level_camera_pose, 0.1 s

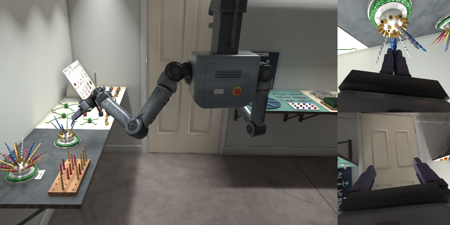R 377 682 1940, -23 63 74, -95 3 -32, 94. L -533 668 1478, -74 66 -13, -13 -34 -93, 10. Base. Camera 1594, 1 39 92, 100 -3 0
R594671735477563574405503468094 L367667620426566487487466407010 B500500500

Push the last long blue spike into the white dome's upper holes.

L367670624426565485485462409000
